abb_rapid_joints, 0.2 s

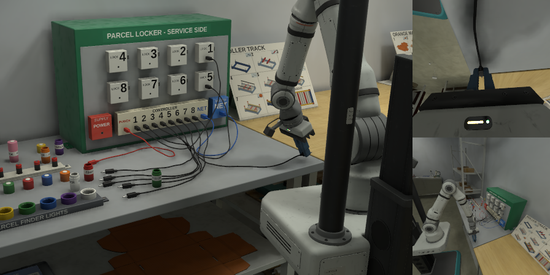R joints -4 25 134 -63 31 138, 454 -76 33, 11 -46 -88, 97 24 0, 11. Torso joints 448. Base. Camera -940 721 618, 90 -30 -33, -31 -95 2
MoveAbsJ [-3.9,25.3,134.3,-63.4,31.1,138.4], vmax, fine, tool0;
g_MoveTo 10.9;
Set_torso [448.4];
Set_base [0.0,0.0,0.0];

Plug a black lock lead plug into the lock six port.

MoveAbsJ [-6.0,19.3,132.9,-55.0,33.9,125.4], vmax, fine, tool0;
g_MoveTo 0.0;
